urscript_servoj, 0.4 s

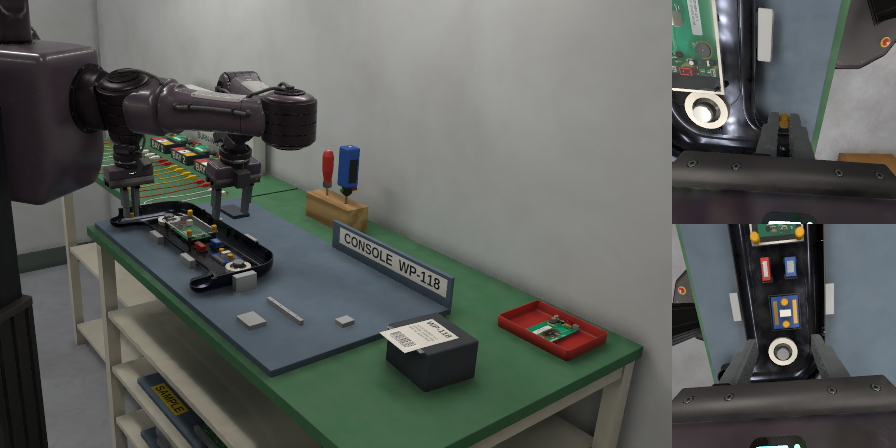R joints 107 91 -106 137 -81 2 81, 333 -300 145, 10 14 -98, 81 -58 0, 62. L joints 101 12 -116 101 -65 6 53, 417 11 71, 0 0 -100, -81 58 0, 12. Torso joints 772. Base. Camera -1024 -943 664, 90 26 -34, 29 -95 4
servoj([1.8711, 1.5923, -1.8540, 2.3825, -1.4142, 0.0315, 1.4155]) # right
rq_move(112) # right
servoj([1.7688, 0.2079, -2.0175, 1.7671, -1.1379, 0.1079, 0.9168]) # left
rq_move(228) # left
set_torso([0.772])
set_base([0.000, 0.000, 0.0000])

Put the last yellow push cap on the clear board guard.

servoj([1.8691, 1.5916, -1.8559, 2.3822, -1.4115, 0.0287, 1.4156]) # right
servoj([1.7759, 0.0135, -1.9997, 1.4859, -1.1632, 0.2357, 0.8533]) # left
rq_move(255) # left
set_torso([0.773])
set_base([0.000, 0.000, 0.0003])
